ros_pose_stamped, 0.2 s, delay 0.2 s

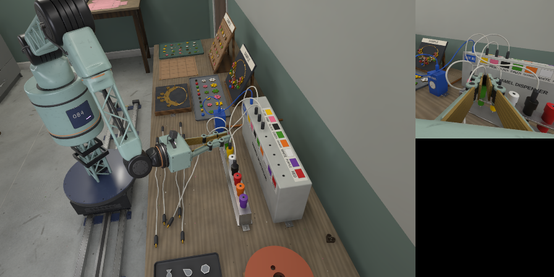R 941 179 134, 40 91 -13, 92 -40 0, 12. Camera 1434 -450 844, -51 55 -66, 77 63 -7
pose: {position: {x: 0.9411, y: 0.1791, z: 0.1345}, orientation: {x: -0.628, y: -0.412, z: -0.553, w: 0.361}}
gripper: {position: 0.0116}

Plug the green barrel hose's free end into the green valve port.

pose: {position: {x: 0.9413, y: 0.1805, z: 0.1355}, orientation: {x: -0.626, y: -0.411, z: -0.554, w: 0.362}}
gripper: {position: 0.0264}
